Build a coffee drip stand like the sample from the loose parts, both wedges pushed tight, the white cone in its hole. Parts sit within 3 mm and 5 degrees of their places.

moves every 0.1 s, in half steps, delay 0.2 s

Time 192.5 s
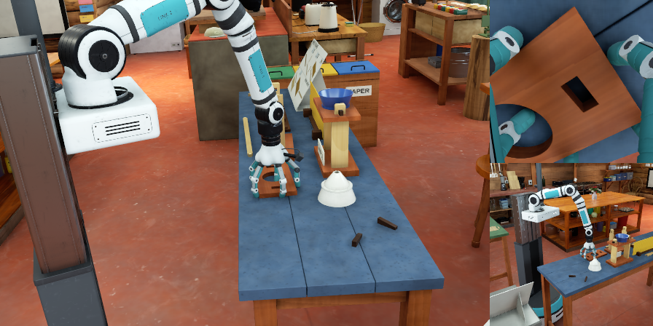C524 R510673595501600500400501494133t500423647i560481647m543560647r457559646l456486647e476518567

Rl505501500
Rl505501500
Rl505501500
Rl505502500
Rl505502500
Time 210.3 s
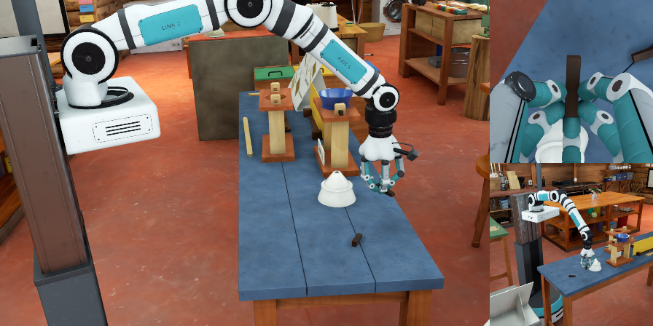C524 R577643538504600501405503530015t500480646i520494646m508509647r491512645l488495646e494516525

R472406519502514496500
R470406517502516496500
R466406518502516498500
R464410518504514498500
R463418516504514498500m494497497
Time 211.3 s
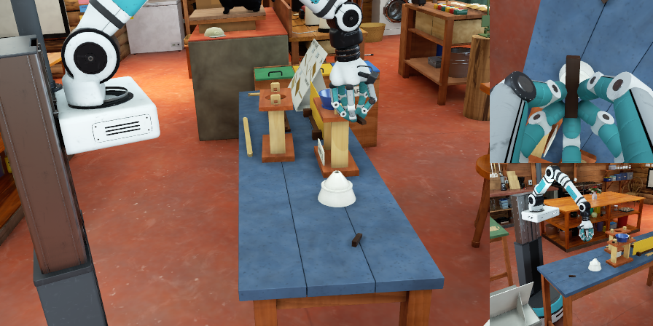C524 R561598548512599502417509555016t500480646i520494645m508510646r491512645l488496646e470478526

hold
R498498498500500502500
R498498498
hold
B500501500
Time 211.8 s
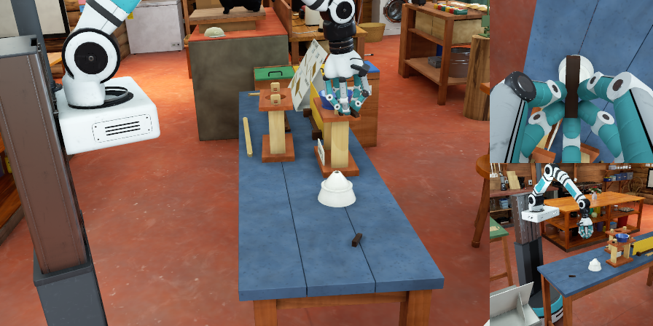C524 R559596549512599502419508557016t500480646i520494645m508510646r491512645l488496646e469477526

B502505500
B505512500
B507518500
B509524500
B512530500
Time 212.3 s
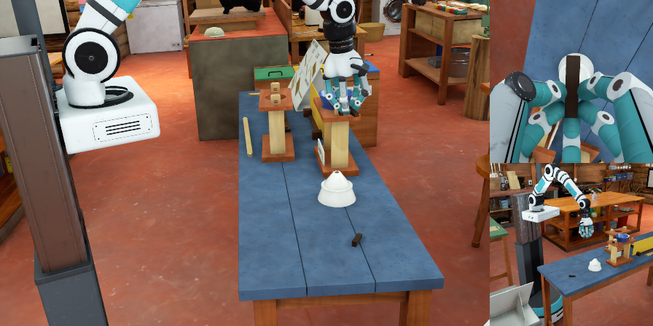C524 R559596552512599503418508557016t500480646i520494645m508510646r491512645l488496646e469478531

B514536500
B516541500
B518546500
B520550500
B521554501
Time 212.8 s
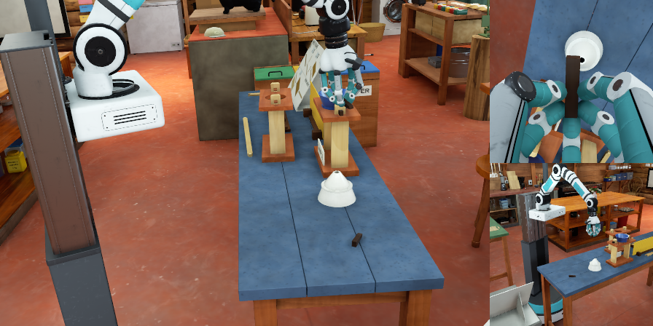C524 R559596573512599503418508557016t500480646i520494645m508510646r491512645l488496646e468478553

B523557501
B524560500
B525563500
B525565500
B526566500
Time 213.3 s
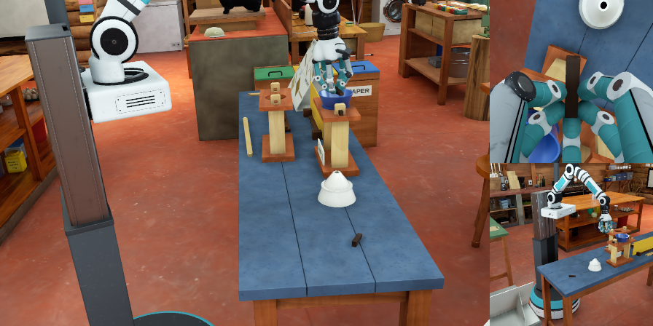C524 R559596607512599503418508557016t500480646i520494645m508510646r491512645l488496646e468477588

Rm494498498r502498499l504505498 B526566500
B526567501
B526566501
B525565500
B525563500
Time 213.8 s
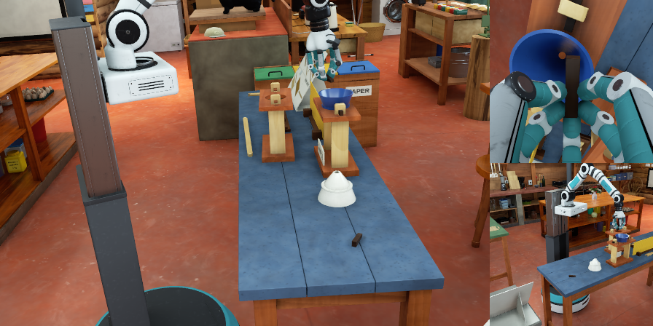C524 R558596646512599502418508557016t500480646i520494645m508510647r492513645l488496647e468477627

B524561500
B523558500
B521555500
B520551500
B519547500
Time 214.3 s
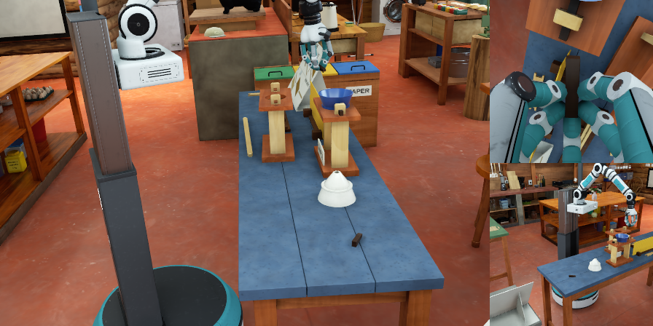C524 R557596686512599502418508557016t500480646i520494645m508510647r492513645l488496647e467477663

B517542501
B514537501
B512532500
B510526500
B508520500
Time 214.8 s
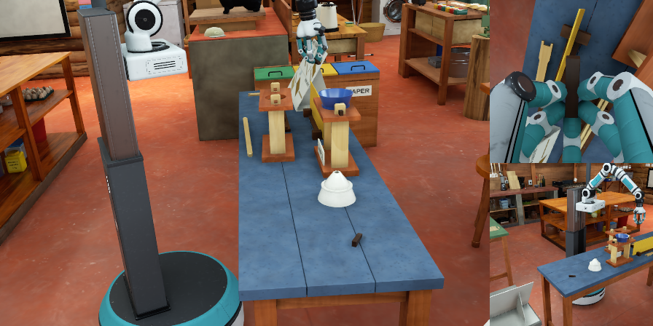C524 R557596708512599502418508557016t500480646i520494645m508510647r492513645l488496647e467477687

B505513500
B503507500
hold
hold
hold
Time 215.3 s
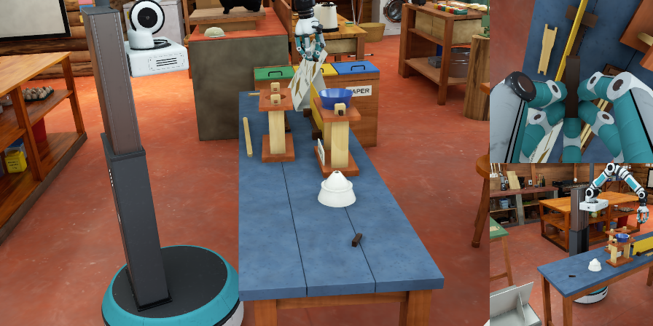C524 R557596717512599502418508557016t500480646i520494645m508510647r492513645l488496647e467477694

hold
hold
hold
hold
R478508502500506502500
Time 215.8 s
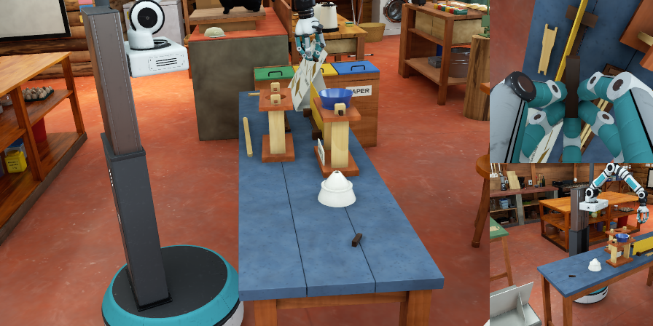C524 R557596717512599502418508557016t500480646i520494645m508510647r492513645l488496647e467477694

R458518506501512506500
R441526512501518508500
R427532514501522510500
R419536514501524512500
R417536515501524512500
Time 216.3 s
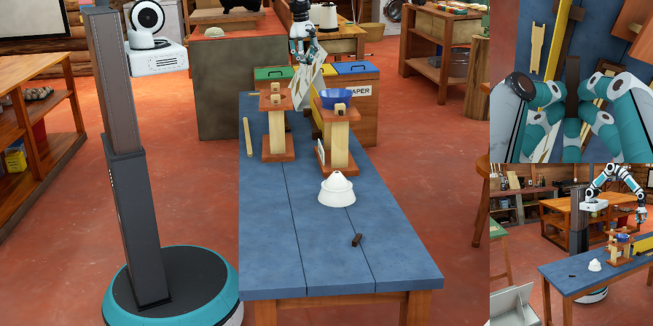C524 R547601719507600502424504565016t500480646i520494645m508510647r492513645l488496647e464476696

R419538510499524512500
R422538504499522512500
R437538490499518510500
R455536474499512508500
R474534466500506504500
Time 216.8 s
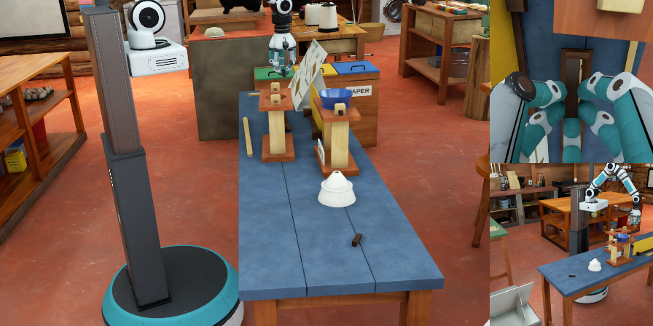C524 R525611722497600501440497580016t500480646i520494645m508510647r492513645l488496647e462474698

R489528469500502502500m493497497r501497498l505505496
R496514480
hold
R498498498
hold
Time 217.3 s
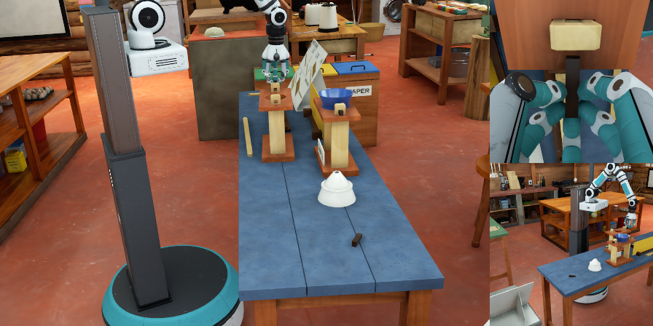C524 R521619716494600501444496583016t500480646i520494645m508510647r492512645l488496646e464476696

hold
R497500494498500498500
R497500492496498496500
R497500492496496496500
R495500492498496496500
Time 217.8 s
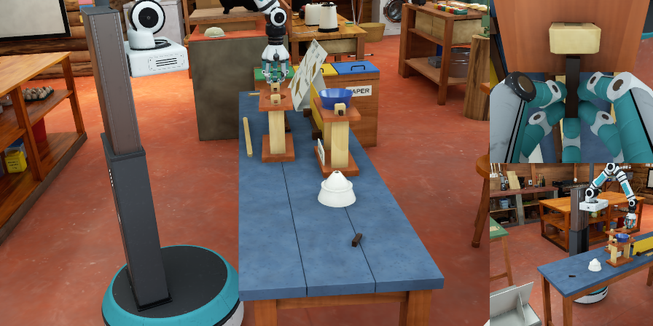C524 R520619716495600499444498583015t500480646i520494645m508510647r492512645l488496646e464475697

R495500492
R497500490500500498500
R499500490
R499500492
R497498494
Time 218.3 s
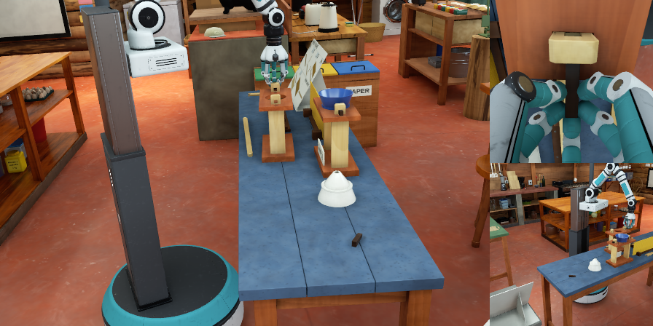C524 R520619714498600498442500582015t500480646i520494645m508510647r492512645l488496646e463475696

R497498494
R499498494
R501500492
R499500492
R497500492
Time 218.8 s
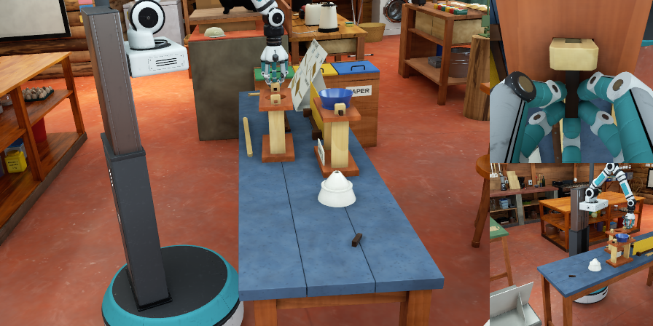C524 R520619713497600498442500582015t500480646i520494645m508510647r492512645l488496646e463475696

R497500492
R497498492
R497498494
hold
hold
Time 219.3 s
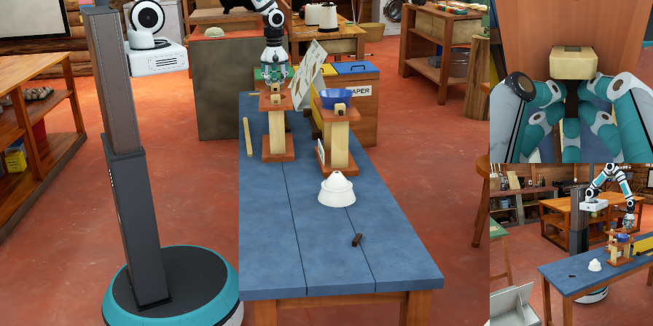C524 R520619711498600498442500582016t500480646i520494645m508510647r491512645l488496646e463475695

Ri499498500m495497498r501498500l503504498
Rt500501500i500499500m498499499r500499500l501501499
Rt500499500i501500500m500501500r500500499l499500500
Rm500501500r500501500
Rt500499500i501499500m500501500r499501500l499500500
Rt500499500i501499500m500501500r499502500l499500500
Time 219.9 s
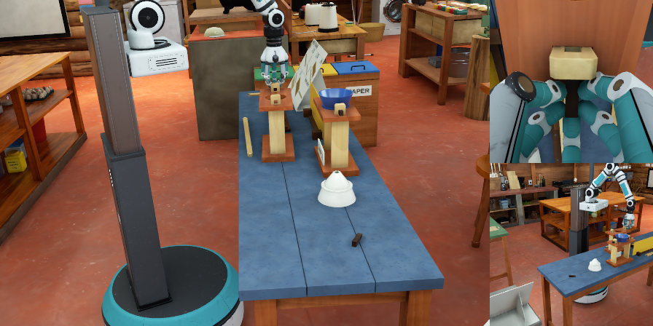C524 R520620711497600498442500582017t500479646i521494646m508511647r491513645l487495646e463475695

Rt500496500i503498500m502503499r498503500l497499500
Rt500492500i508496500m505507499r495507500l492497500
Rt500488500i511495500m509512499r492510501l485495500
Rt500492500i509496501m508512500
Rt500497501r495506502
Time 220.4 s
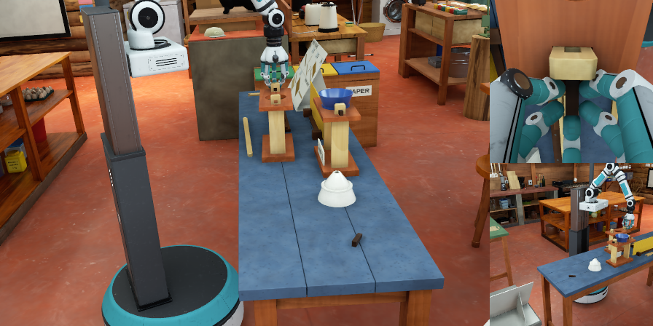C524 R520620711497600498442500582028t500473646i526492645m511515646r488517645l483494646e463475695

Rt500501501
R500498498498500500500l498500500
R500496498490500499500t500501500
R498492500482502500500
R498490502474502499500
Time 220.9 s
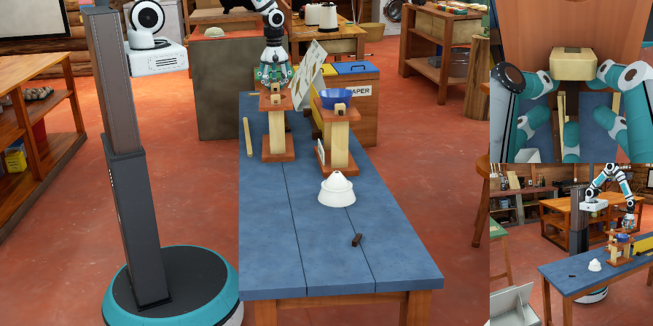C524 R520619711497600496442502582046t500469647i533489646m518525646r482524647l471490646e463475696

R498488504468502497500
R498486504464504498500
R500486502464504498500i499500500
R500488502464500498500
R500490502464500500500i498501500
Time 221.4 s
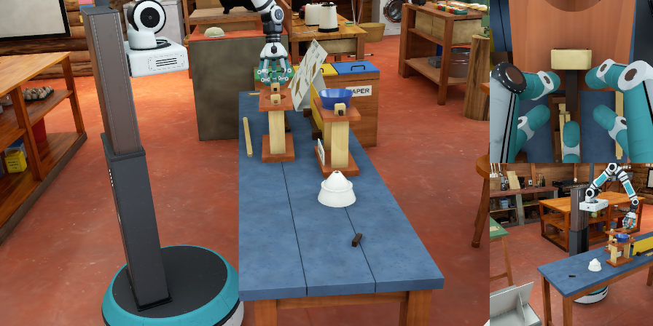C524 R520616711498595468445525579046t500469647i533489646m518525646r482525647l471491646e463478705

R498494500466500502500i497501500
R498494498470500501500
R498494498476500500500i498501500
R498496498482500502500
R499498492490500501500
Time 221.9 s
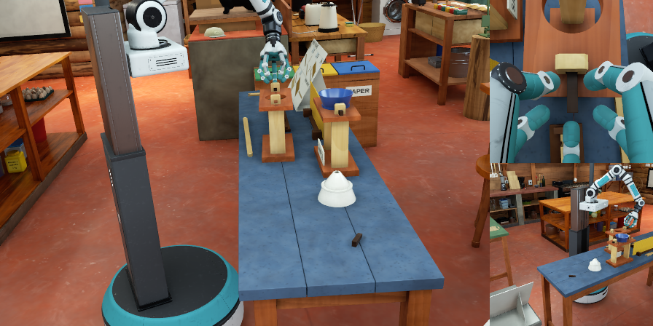C524 R520614711498581441445548568046t500469647i530490646m518525646r482525647l471491646e466485715

R499500488
R497500486
R499500486
R499500486
R499500486
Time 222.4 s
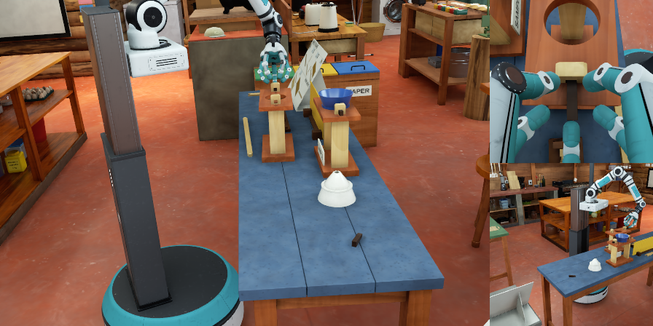C524 R520614709497577436444552565046t500469647i530490646m518525646r482525647l471491646e467486715

R499498486
R498498482
R497498474
R499498468
R498498476
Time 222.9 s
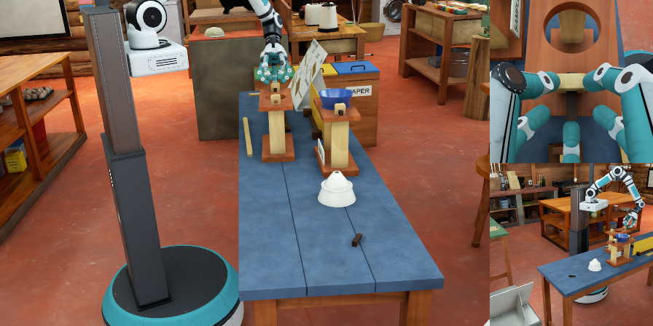C524 R520614706497577436444552565046t500469647i530490646m518525646r482525647l471491646e467485713

hold
hold
hold
hold
R500498500
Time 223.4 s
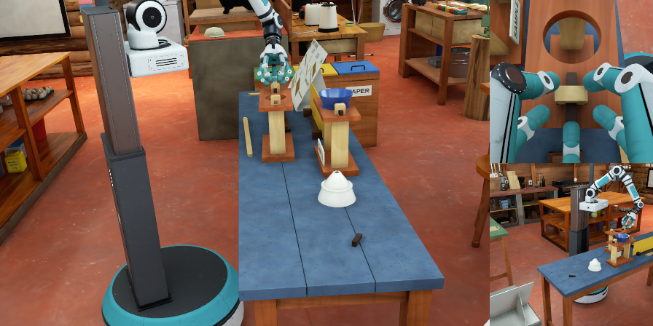C524 R520614702497577436444552565046t500469647i530490646m518525646r482525647l471491646e467485712

R499496506
R499486510
R499472514
R501460510
R502454502504500498500
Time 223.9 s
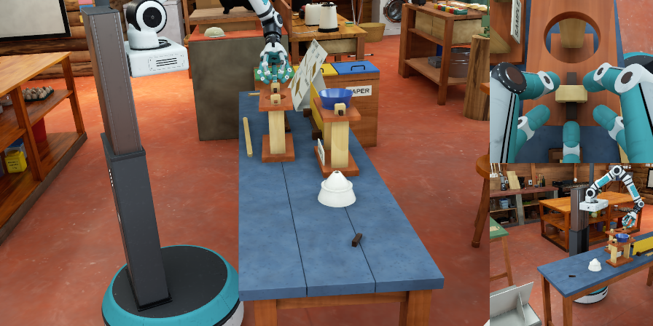C524 R520611705497577436444552564046t500469647i530490646m518525646r482525647l471491646e466484712

R511448487511504491500
R519446470517506486500
R523458453522508482500
R526472445524508479500
R526482439526508477500
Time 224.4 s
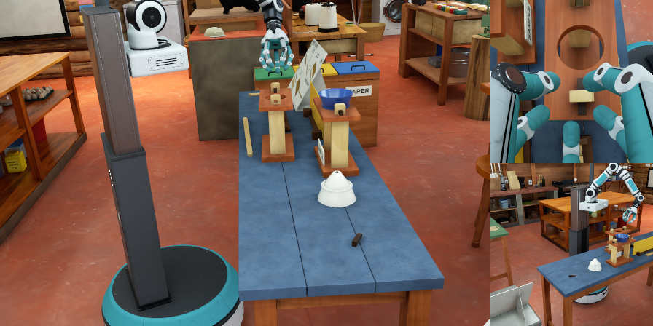C524 R524599700503584445452549573046t500469647i530490646m518525646r482525647l471491646e458473703

R526488437526510477500
R525490435526510477500
R525494435526512477500
R523498433524514477500
R521500433522514478500
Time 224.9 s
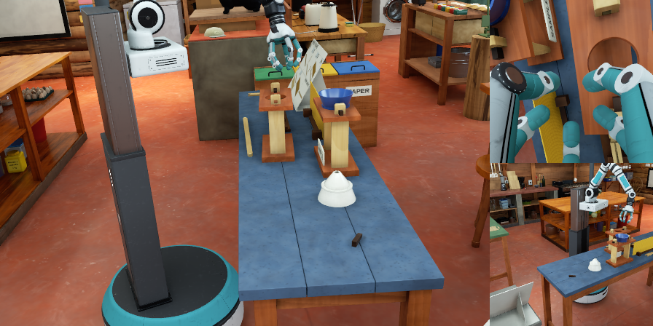C524 R532596684518592466469538587046t500469647i530490646m518525646r482525647l471491646e451466689

R520506438520514482500
R518510444519514486500
R515516454513514491500
R512516465509512493500
R506508481506508495500
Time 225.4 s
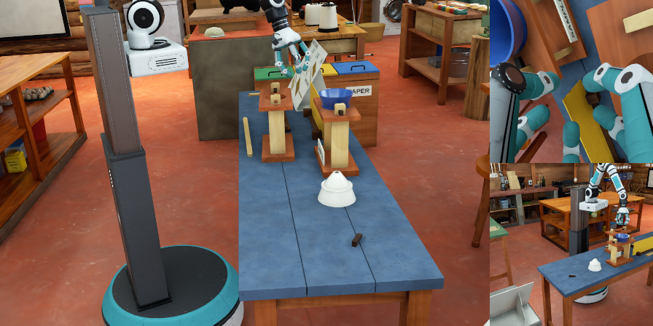C524 R538599669528594480487525596046t500469647i530490646m518525646r482525647l471491646e451465680

R499502494
hold
hold
hold
B499497500
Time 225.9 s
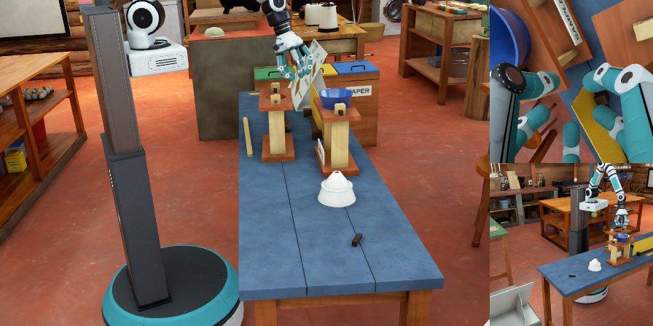C524 R539600667529594481491523597046t500469647i530490646m518525646r482525647l471491646e452466679

R498498498 B497491500
B494485500
B492479500
B490474500
B488469500
B485464500
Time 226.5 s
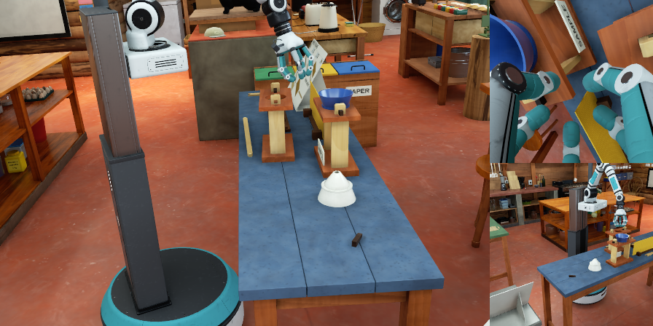C524 R539600659529594481491523597046t500469647i530490646m518525646r482525647l471491646e452466669

B484459500
B483455500
B481452499
B480449499
B479447500
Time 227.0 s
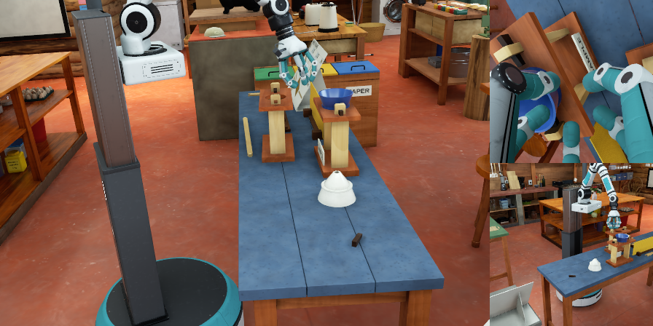C524 R539600635529594481491523597046t500469647i530490646m518525646r482525647l471491646e453466644

B478445500
B478444500
B478444500
B479444500
B479445500
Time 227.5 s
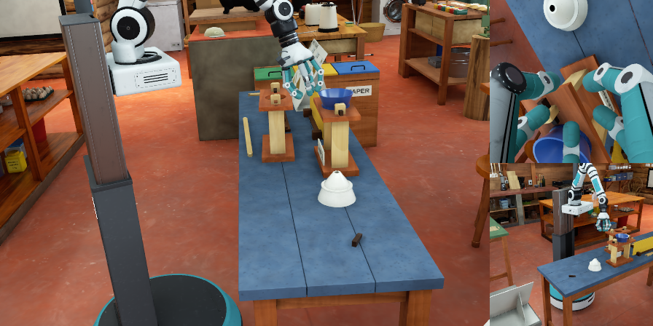C524 R539600602529594481491523597046t500469647i530490646m518525646r482525647l471491646e453466612

B479447500
B480450499
B482453499
B483456500
B484460500
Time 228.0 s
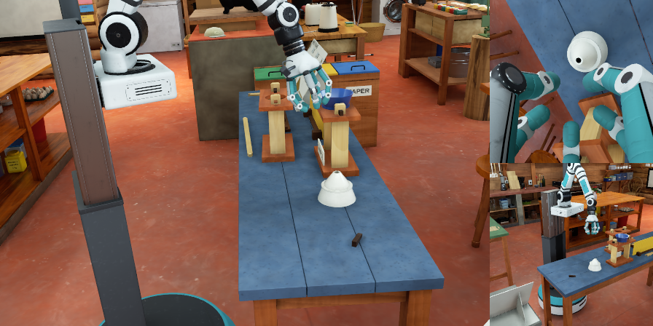C524 R540600568529594481491523597046t500469647i530490646m518525646r482525647l471491646e454466581

B486465500
B489470500
B491475500
B492481500
B494487500
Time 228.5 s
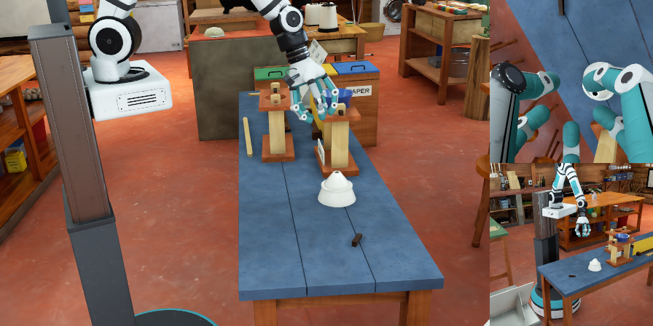C524 R540600549529594481491523597046t500469647i530490646m518525646r482525647l471491646e454466561

B497493500
hold
hold
hold
hold
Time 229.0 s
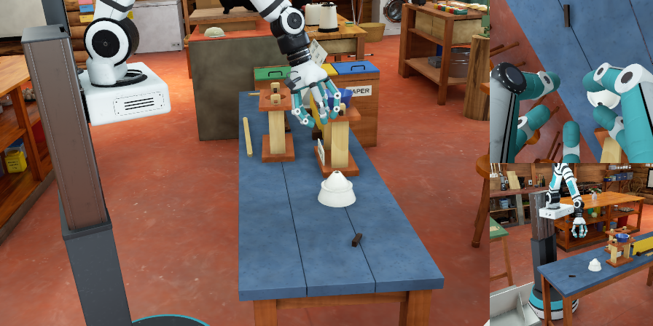C524 R540600544529594481491523597046t500469647i530490646m518525646r482525647l471491646e454466557

hold
R505518485502506502500
R515542474506512503500
R524562463509516505500
R528574457511520505500
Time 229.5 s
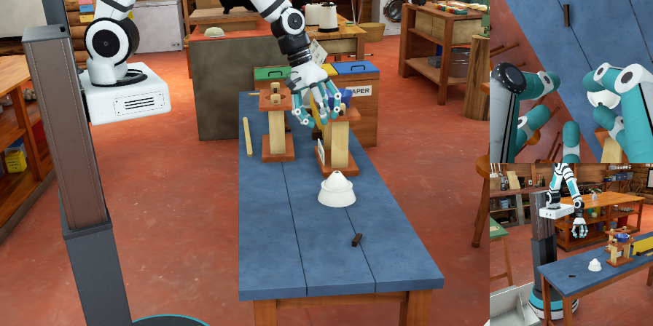C524 R541603543528594481494521597046t500469647i530490646m518525646r482525647l471491646e459468556

R527582453511522505500
R527584451511522505500
R525586451511524505500
R523586451509524505500
R521586452509524507500
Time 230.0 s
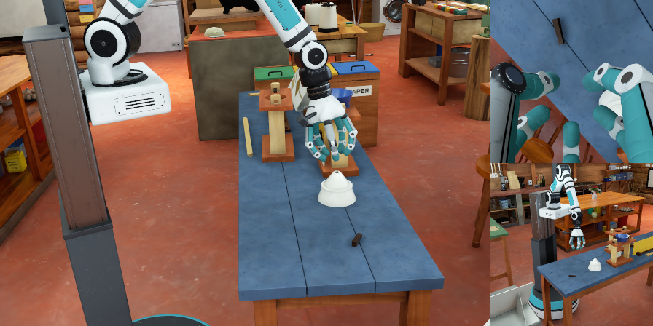C524 R549625531519597486513512599046t500469647i530490646m518525646r482525647l471491646e477485547

R521586452511524509500
R519588454511524509500
R517586454511524509500
R514576458511522509500
R508566465509518507500
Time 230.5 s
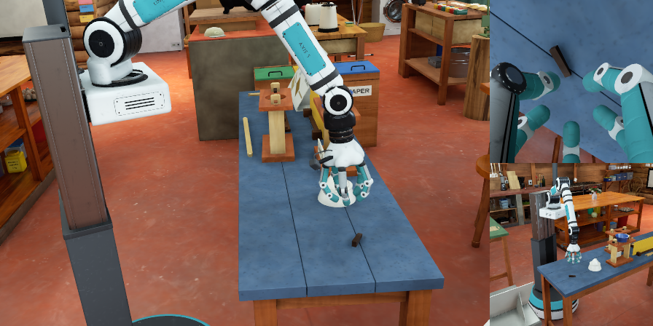C524 R555650518507599493535504594046t500469647i530490646m518525646r482525647l471491646e490510537

R505554471507514505500
R504540477506512503500
R501520488
R498506498500502500500
R498498502
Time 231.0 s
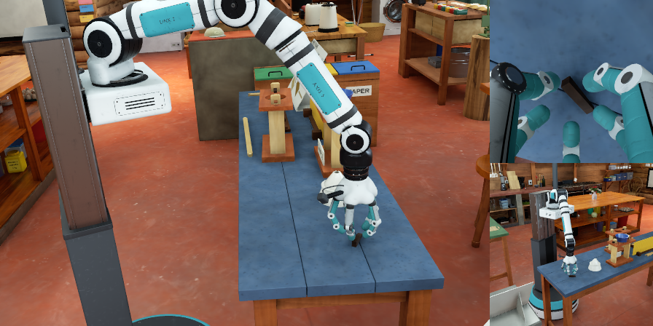C524 R557666510500600500548499588046t500469647i530490646m518525646r482525647l471491646e493526530

hold
hold
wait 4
R498510504
R498520504
R498522502
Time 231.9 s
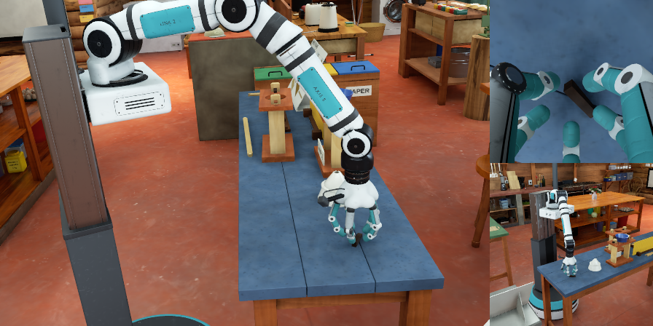C524 R557667510501600500548500588046t500469647i530490646m518525646r482525647l471491646e494527531

R498514500500498500500
R496514500
R498512500500500500500
hold
R498500502
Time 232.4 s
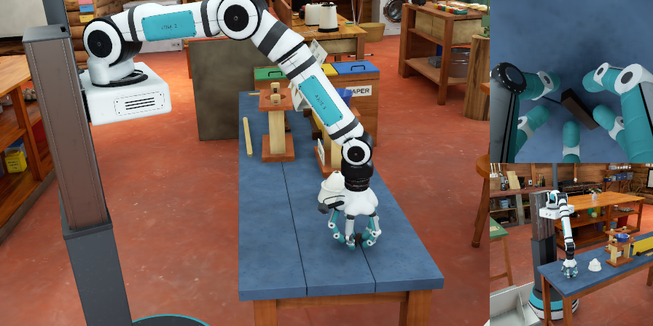C524 R557672510500600500547500588046t500469647i530490646m518525646r482525647l471491646e495532530

hold
hold
Rt500502500i499500500m500499500r502498500l501500500
Rt500505500i496501500m498496500r503495500l504501500
Rt500505500r503495500
Rt500505500i496501500m497496500r503495500l504501500
